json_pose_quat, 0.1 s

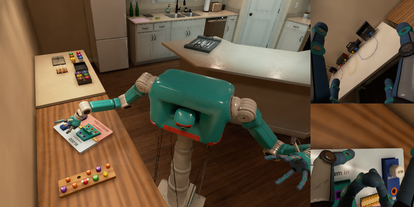R 277 -731 947, 38 -50 -78, -83 -56 -4, 37, tips 0 -25 124, 94 0 110, 0 25 124, 17 0 79. L 289 462 1253, 75 -65 -14, -66 -75 -3, 126, tips 0 73 123, 73 0 123, 0 -73 123, -73 0 123. Base. Camera 962 237 1904, -74 -35 -57, -45 89 3
{"right": {"position": [0.277, -0.731, 0.947], "rotation": [0.139, 0.829, -0.447, 0.304], "gripper": 0.037, "thumb": [0.000, -0.025, 0.124], "index": [0.094, 0.000, 0.110], "middle": [0.000, 0.025, 0.124], "ring": [0.017, 0.000, 0.079]}, "left": {"position": [0.289, 0.462, 1.253], "rotation": [0.219, 0.704, -0.274, 0.618], "gripper": 0.126, "thumb": [0.000, 0.073, 0.123], "index": [0.073, 0.000, 0.123], "middle": [0.000, -0.073, 0.123], "ring": [-0.073, 0.000, 0.123]}, "base": [0.000, 0.000, 0.000]}

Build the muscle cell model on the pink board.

{"right": {"position": [0.303, -0.687, 0.947], "rotation": [0.119, 0.857, -0.392, 0.312], "thumb": [0.000, -0.026, 0.123], "ring": [0.017, 0.000, 0.080]}}
